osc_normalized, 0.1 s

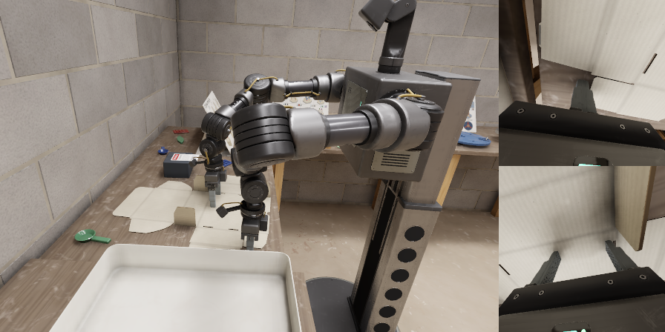R 564 -26 15, -5 0 -100, -3 -100 0, 85. L 415 243 12, 0 0 -100, -2 -100 0, 0. Base. Camera 398 924 581, 4 -91 -41, -100 -7 5

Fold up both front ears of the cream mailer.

[0.000, 0.000, 0.000, 0.000, 0.000, 0.000, -0.55, -0.005, -0.036, 0.000, 0.000, 0.000, 0.000, 1.00, 0.000, 0.000, 0.000]
